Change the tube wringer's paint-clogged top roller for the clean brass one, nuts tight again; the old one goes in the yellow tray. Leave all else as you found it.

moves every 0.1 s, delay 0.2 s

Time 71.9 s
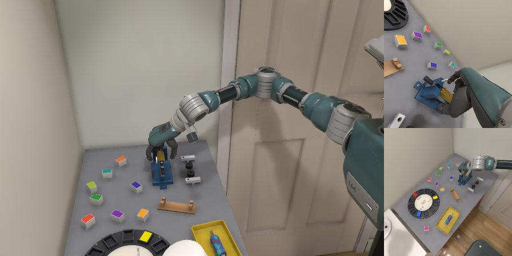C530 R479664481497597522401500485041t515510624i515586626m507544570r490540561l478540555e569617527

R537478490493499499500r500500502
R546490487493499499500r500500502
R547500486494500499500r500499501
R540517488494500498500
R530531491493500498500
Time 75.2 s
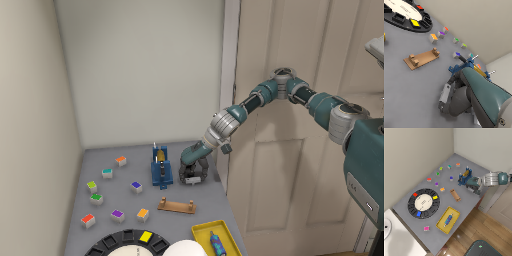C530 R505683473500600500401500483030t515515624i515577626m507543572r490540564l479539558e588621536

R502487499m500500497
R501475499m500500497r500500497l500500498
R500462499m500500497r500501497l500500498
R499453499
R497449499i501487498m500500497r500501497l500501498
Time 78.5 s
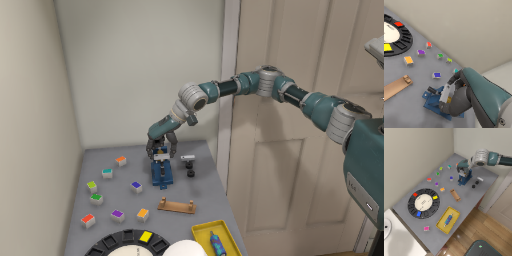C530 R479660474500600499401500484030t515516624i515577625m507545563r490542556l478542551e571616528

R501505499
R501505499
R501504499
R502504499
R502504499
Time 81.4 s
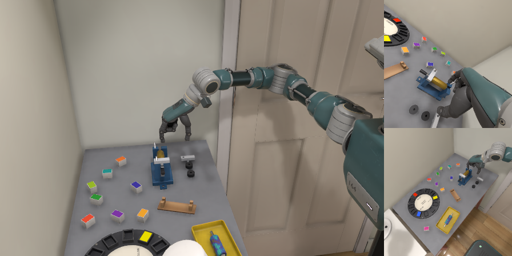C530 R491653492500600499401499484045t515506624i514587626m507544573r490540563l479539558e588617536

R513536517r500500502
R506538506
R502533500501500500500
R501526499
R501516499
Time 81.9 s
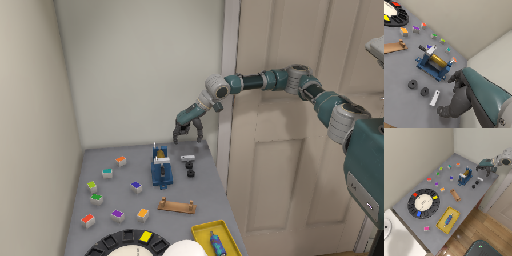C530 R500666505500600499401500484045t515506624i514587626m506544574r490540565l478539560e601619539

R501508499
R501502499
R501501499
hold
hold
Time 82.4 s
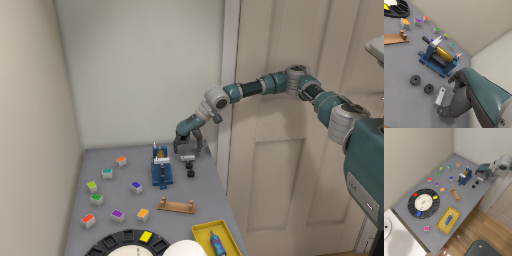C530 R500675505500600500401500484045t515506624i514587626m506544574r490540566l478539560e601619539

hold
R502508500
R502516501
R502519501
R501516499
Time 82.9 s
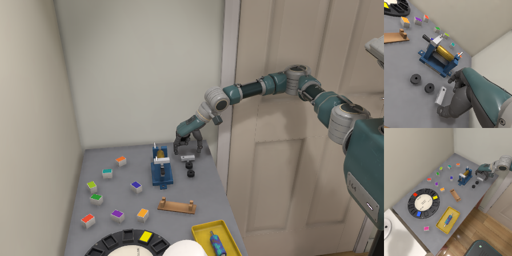C530 R500677505500600500401500484045t515506624i514587626m506544574r490540566l478539560e601619539

R501510498
hold
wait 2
Rt500505500i501496500
Rt500511500i501490500
Rt500511500i500489500
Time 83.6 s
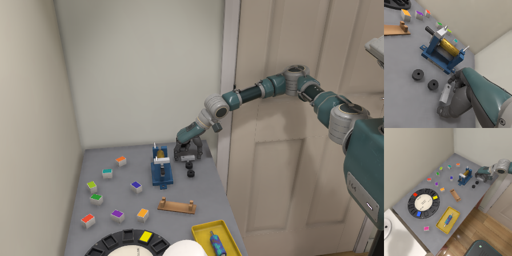C530 R500683505500600500401500484045t515506624i514587626m506544574r490540566l478539560e600620539

Rt500511500i500490500
Rt500502500i500497500
Rt501505499i501493499m501500498r500500498l501500498
Rt501510498i501488498m501500497r500500497l501500497
Rt501511498
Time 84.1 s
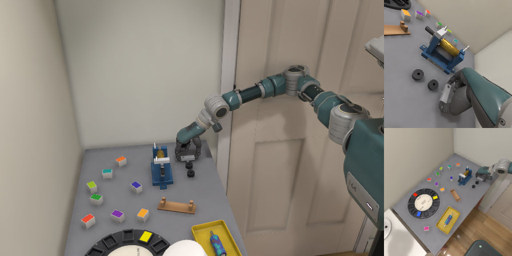C530 R500683505500600500401500484031t515515625i515578626m506544574r490540566l478539560e600620539

R501495499t500515498i501487498m500500497r500500497l501500497
R501487499m500500497r500500497
R501474499m500500497l501500498
R501461499m500500497r500501497l500500498
R500452498
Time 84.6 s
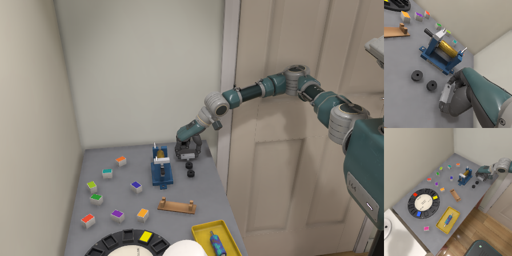C530 R500681506500600500401500484029t515516624i515577625m507544569r490540561l479539556e601620539

R497448497t501514498i501486498m500500497r500501497l500500498
R488452494
R475461489m500500497r500501498l500501498
R464474484
R457488482
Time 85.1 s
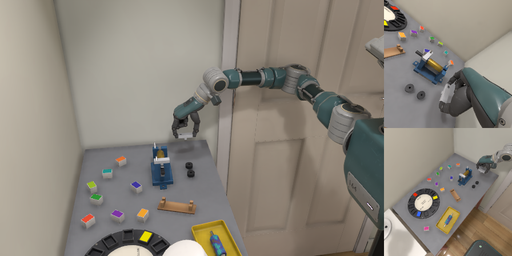C530 R498658505500600500401500484029t515516624i515577625m507544565r490541558l479539553e599618539

R460498483m500501499r500501499l500501499
R468505486
R480507491
R491507495
R499504498
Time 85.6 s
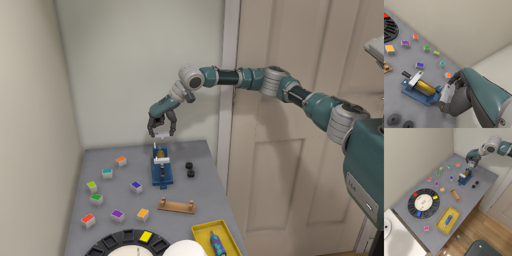C530 R477653496500600500401500484030t515516624i514577625m507545563r490542556l478541551e578618532

R502502499
hold
R501500499
hold
hold
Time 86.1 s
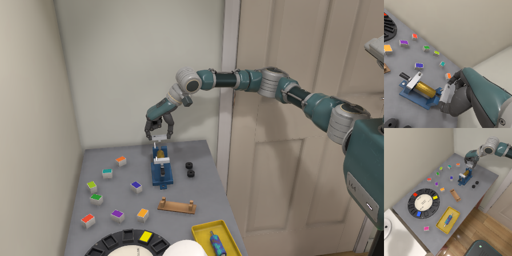C530 R476655496500600500401500484030t515516624i514577625m507545563r490542556l478541551e576619531

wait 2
R501500499
R502502498
R502504498500499500500
R502504498
R501504499
R501505499
R501505499
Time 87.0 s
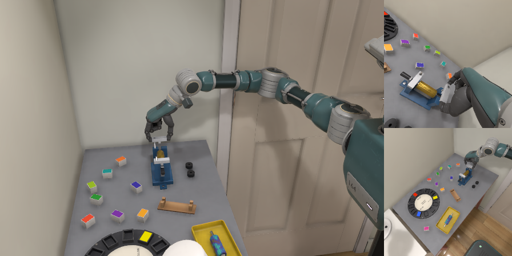C530 R476656496500600500401500483030t515516624i514577625m507545563r490542556l478541551e576619531

R501505499
R501504499
R502504499
R502504499
R501504499
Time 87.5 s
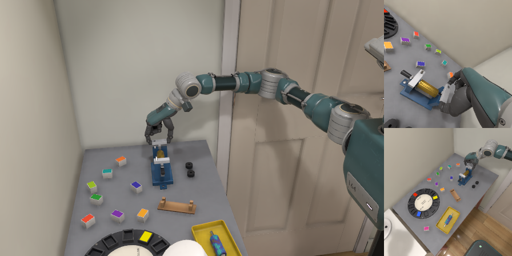C530 R475659496500600500401500483030t515516624i514577625m507545563r490542556l478541551e576620531

R501505499
R501505499
R501504499
R501504499
R501504499
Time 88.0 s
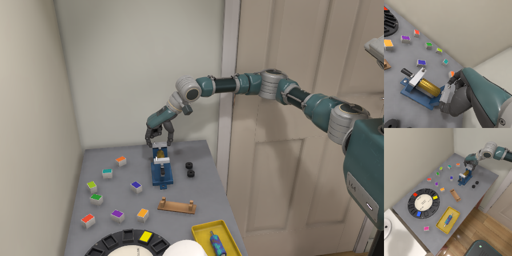C530 R476662496500600500401500483030t515516624i514577625m507545563r490542556l478541551e576620531

R502505499
R502503500
R501499499
hold
hold
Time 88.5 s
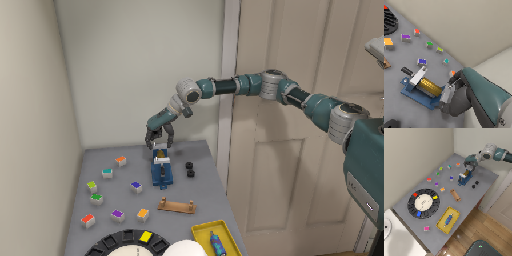C530 R476664496500600500401499483030t515516624i514577625m507545563r490542556l478541551e577621531

Rt500514498i502487498r499501500l500501500
hold
hold
R502499499t500512498i502488498
R502498499t500505500i500495500
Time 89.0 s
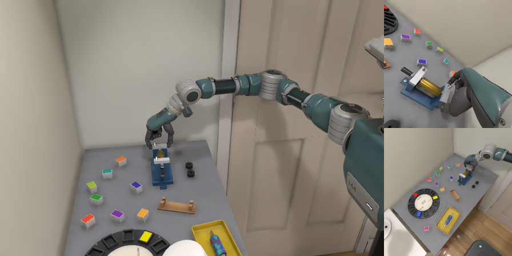C530 R475664496500600500401500483030t514516624i515577625m507545563r490543556l478542551e576621531

Rt501500500i499500500
R501498499t501499500i500501500
Rt500498500i500502500
R501497499t500498500i500502500
R501489499t500496500i500505500m500500501
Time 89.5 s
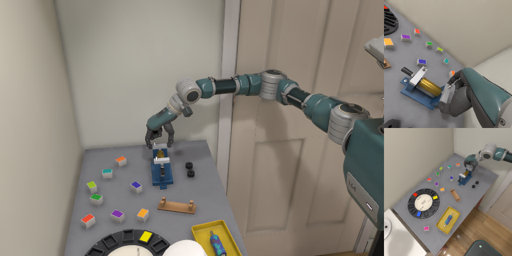C530 R476664496500600500401500483032t515514624i515578626m507545563r489543556l478542551e577621531

R504480499t500492500i500509500m500499505r500500503l501498503
R516474499i500507500m500498507r500498506l501497504
R530474499m500498508r501496505l500499504
R544483499m500500506r500498505l500500502
R551496498t501500500m500501504r500501503l501500502
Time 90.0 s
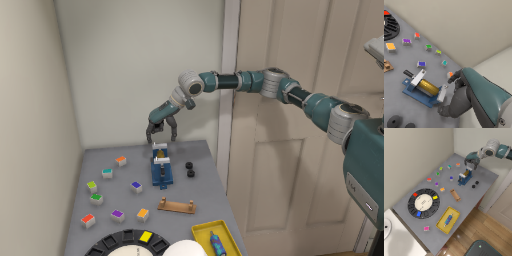C530 R479656496500600500401500483044t514507624i515587626m507543568r490542560l478540554e578619532

R547516498r500501503l501500502
R536530498m500500502r500500502
R521540498l500500502
R509541498r500499501
R502535498r500500501
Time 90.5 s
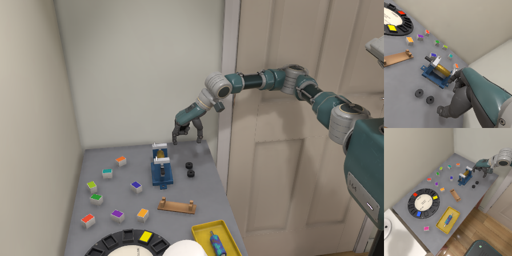C530 R500659495499600500401499483044t515506624i515587626m507544574r490541565l479540557e597619538

R501527499500501500500r500500501l500500501
R501516499
R501508499
R501503499l501499501
hold
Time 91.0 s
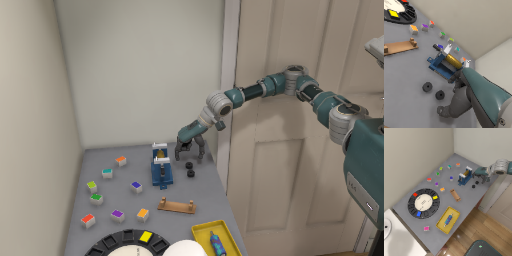C530 R502675495500600500401500484044t515506624i515587626m507543574r490540566l478540559e599619539

R501500499
hold
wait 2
R501507499t500505500i501496500
R501515500t500511500i501491500
R501519500t499511500i500489500
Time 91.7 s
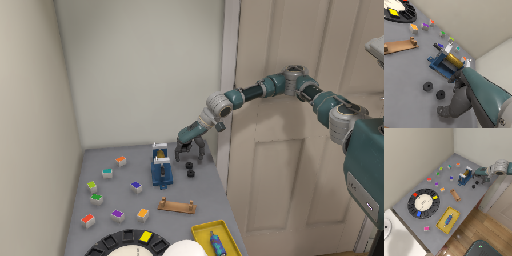C530 R502676495500600500401500484044t515506624i515587626m507543574r490540566l479539560e598619539

R501516499t500502500i500498500l500500499
R501510498t500507499i500494499m500500498r500500498l500501498
Rt500501500i500498500m499500500r500500499l500501500
Rt500498500i500499500r500500501l500500501
Rt500503500i500495500m499500500r500500501l500500501
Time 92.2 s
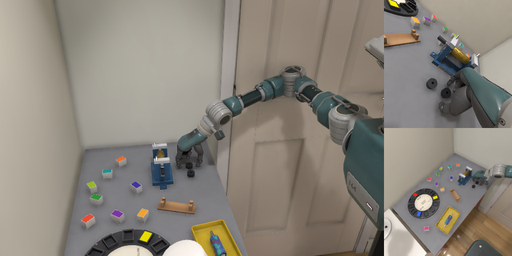C530 R501684495500600500401500484028t515517624i515577625m507544574r490540565l479539559e597620538

Rt500502500i500497500m500500501
Rt500509500i500491500
Rt500511500i500488500m501500501
Rt500511500i500487500
Rt500510500i500494500
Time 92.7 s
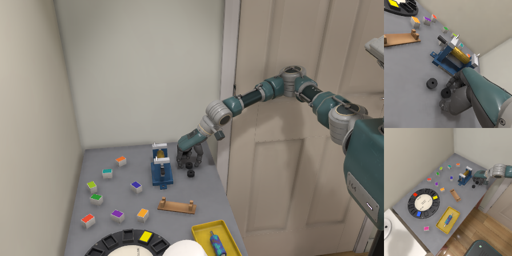C530 R501684495500600500401500484020t515522624i515571626m506543574r490540566l479539560e597620538

Rt500499500i500497499
Rt500504498i501493497m500500499r500500499l500500499
Rt501508497i502487496m500500497r500500497l500500497
R501498499t501513496i502487496l501500497
R501489499t502513497i502489497m500500497r500500497
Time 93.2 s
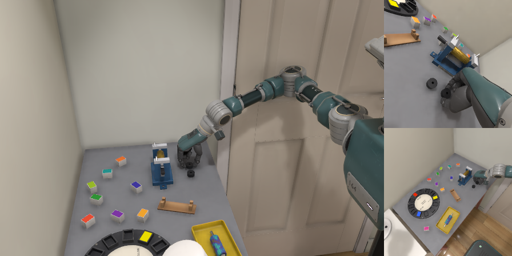C530 R501684495500600500401500484012t515526624i515563625m507543574r490540566l478539559e597620538

R501478499t502513497i502489497m500500497r500500497l501501498
R501463499m500500497l501500498
R500451499m500500497r500500497l500500498
R497444499m500500497r500500497l500500498
R492445499
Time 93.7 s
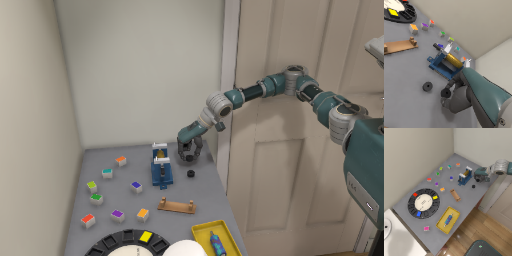C530 R501673495500600500401500484011t515527624i516563625m507544569r490540561l479540555e599619539

R477455499m500500497r500501497l500501498
R461468499
R450484499m500500497l500501498
R448495499
R456503499m500501498r500501499l500501499
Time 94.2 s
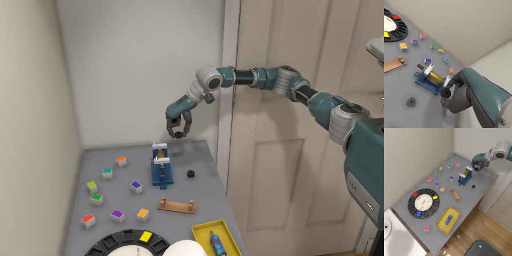C530 R489651495500600500401500484011t515527624i516563625m507544565r490541557l479541552e589619536

R467507499
R483507500
R495506500r499502499
Re501491502
R501502499
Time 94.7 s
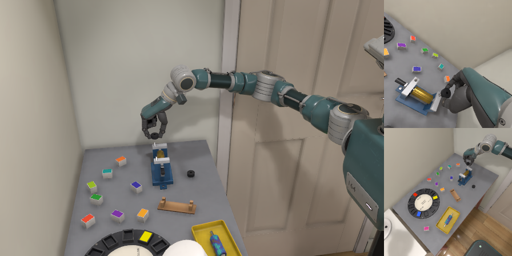C530 R472653495500600500401500484011t515527624i516563625m507545563r490542556l478542551e571621528

hold
hold
hold
hold
hold
R501500499
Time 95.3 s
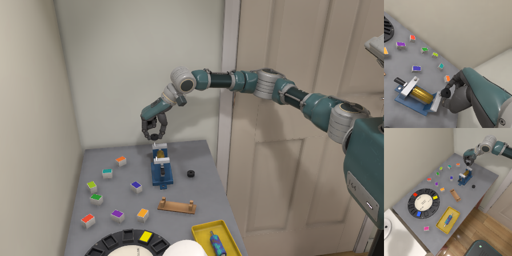C530 R471654495500600500401500484011t515527624i516563625m507545563r490543556l478542551e572619529

R500502499
R500504499
R501505499
R501504499
R501504499
R501504499
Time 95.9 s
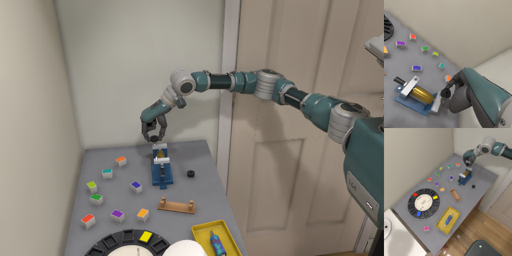C530 R471656495500600500401500484011t515527624i516563625m507545563r490543556l478542551e572620529

R501505499
R501505499
R501505499
R501504499
R501504499
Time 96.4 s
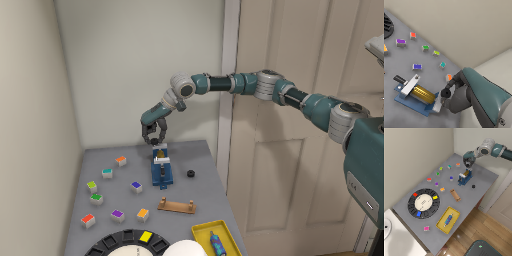C530 R471659495500600500401500484011t515527624i516562625m507545563r490543556l478542551e572620529

R501505499
R501499499
hold
hold
hold
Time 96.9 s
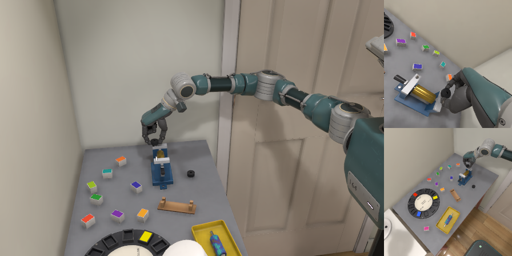C530 R471659495500600500401500484011t515527624i516562625m507545563r490543556l478542551e572621529

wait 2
R501500500500516500500
R501500500500532500500
R501500500500540500500
R501500500500541500500
R501500500501541500500
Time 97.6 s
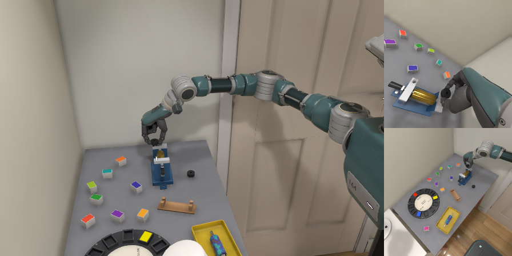C530 R471659495500600500400500505011t515527624i516562625m507545563r490543556l478542551e571620528

R501500500501538500500
R501500500501524501500e486497490
R501500499501510500500
R502500500500502500500
Rt504513497i501490497
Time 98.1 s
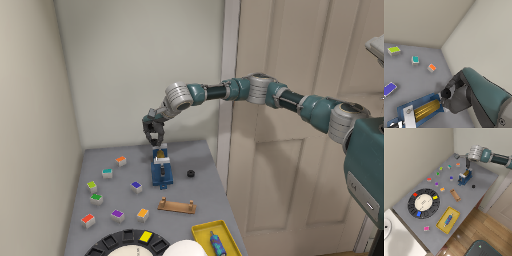C530 R471659496500600500422500562011t515527624i516562625m507545563r490543556l478542551e563620522

hold
R501500499t502510498i501492498
R500500500t500503499i501497499
R499500500t498500500i500501500
R498499501500498500500t499499500
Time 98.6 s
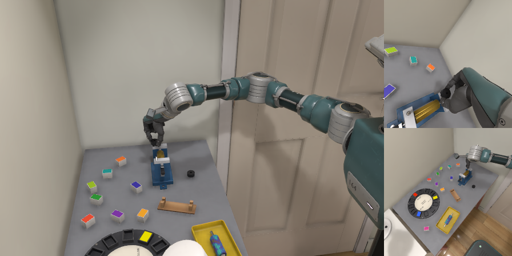C530 R471659496500600500424500565012t516527624i516562625m507545563r490543556l478542551e563620522

R496498502500496500500t499499500i500503500
R493498501500495500500t500499500i500503500
R489499499501494500500t500498499i500508500m500500502r500499501l500499501
R486499497501494500500t501496499i500511500m500499506r500499502l500500503
R484499498500495500500i499510500m500498507r500498506l500499504
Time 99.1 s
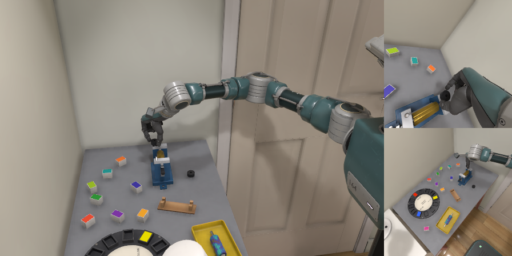C530 R469659496500600499421501562021t514519625i516564625m507545563r490543556l478542551e562620522

R484499504500495501500m499499507r500499504l501497504
R487499510500495501500t501506500m499500505r500499507l501498505
R495499515500495501500t499508500m499501504r500499505
R502499517500495500500t497508500
R511499515501495500500t494506499m500500501r500500502l501500502
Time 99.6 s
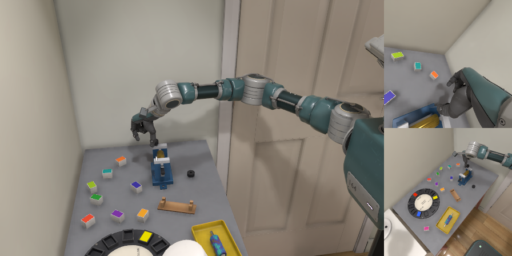C530 R462659497500600500416501554034t518510624i515576625m506543572r490541562l478539556e559620519

R517500510501494500500t490501500r500500501
R520501500500494500500t489495500
R518501491500494500500t492490501
R511499484500494500500t496491501
R504499483500494500500t501496501
